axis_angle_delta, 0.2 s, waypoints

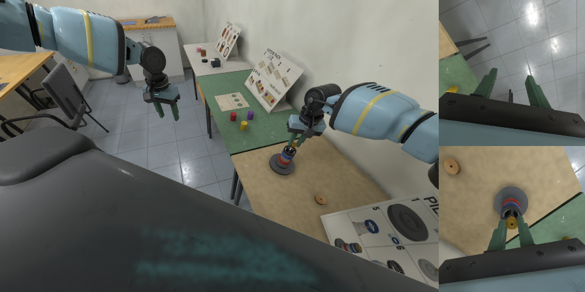R 577 -102 176, -1 1 -100, -20 98 1, 22. L 449 390 260, 0 0 -100, -10 99 0, 55. Camera 96 30 629, 59 24 -77, 38 -92 0

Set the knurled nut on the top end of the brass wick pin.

right position: 2.1 0.3 -0.8; rotation: -0.04 -0.08 1.00 9.3; gripper: 1.3
left position: 0.0 0.0 0.0
